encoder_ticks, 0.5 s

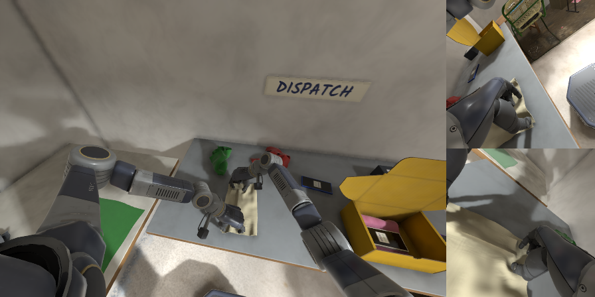R joints -1 49 -34 42 58 -69 -66, 573 20 16, 0 -1 -100, 15 99 -1, 21, tips 15 22 124, 15 72 125, 7 44 72, -10 41 63, -21 39 57. L joints 33 77 -125 95 94 -25 -34, 372 25 16, 0 2 -100, -4 100 2, 30, tips 15 -15 124, 15 -78 125, 6 -43 74, -10 -40 66, -21 -39 59. Torso joints 616. Base. Head 10 42. Camera 116 15 684, 73 13 -67, 17 -98 0
2039,2603,1664,2531,2706,1266,1296,21,15,22,124,15,72,125,7,44,72,-10,41,63,-21,39,57,2427,2925,628,3134,3113,1769,1663,30,15,-15,124,15,-78,125,6,-43,74,-10,-40,66,-21,-39,59,616,0,0,2048,2162,2527

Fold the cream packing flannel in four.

2031,2608,1666,2521,2707,1272,1296,0,17,48,117,18,51,119,7,44,71,-10,41,62,-21,39,56,2436,2921,628,3134,3118,1766,1648,24,15,-24,123,15,-75,125,6,-43,73,-10,-40,65,-21,-40,59,616,0,0,2048,2162,2527
